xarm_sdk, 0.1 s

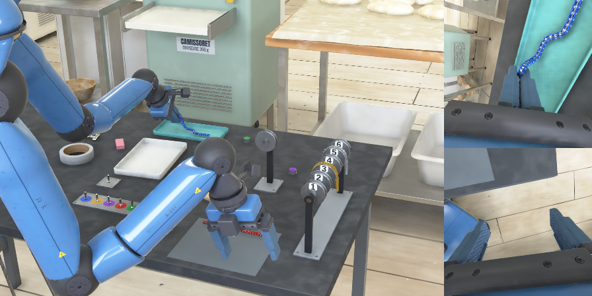R 501 -176 119, 29 3 -96, 77 -61 21, 94. L 531 706 40, 45 48 -75, -38 -65 -65, 6. Base. Camera 172 -1281 890, 22 88 -43, 97 -26 -3
right.set_servo_cartesian([501.1, -175.8, 118.9, 167.4, -11.4, 54.1])
right.set_gripper_position(850)
left.set_servo_cartesian([530.6, 705.5, 39.6, -138.8, -6.3, -36.1])
left.set_gripper_position(59)
base.move(0.0, 0.0, 0.0)

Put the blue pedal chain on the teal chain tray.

right.set_servo_cartesian([501.1, -176.1, 118.8, 167.4, -11.4, 54.1])
left.set_servo_cartesian([526.0, 709.3, 30.7, -138.7, -5.7, -36.2])
left.set_gripper_position(0)
base.move(0.0, 0.1, 0.0)
